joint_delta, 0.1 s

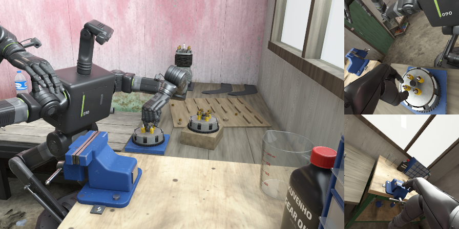R joints 164 90 -76 126 -80 103 -144, 330 -377 303, 34 0 -94, 94 1 34, 96, tips 15 -12 123, 21 106 124, 4 106 125, -13 107 122, -28 104 102. L joints 98 21 -61 92 109 -89 -39, 460 -14 101, 0 0 -100, 39 92 0, 13, tips 16 -27 124, 15 -65 125, 7 -44 65, -10 -42 58, -22 -41 52. Torso joints 126. Base. Camera 1056 -906 541, -46 82 -34, 87 50 2

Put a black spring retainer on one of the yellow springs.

L530490513480519479510501i500497500m500501505r500502504l501501504 B500500500
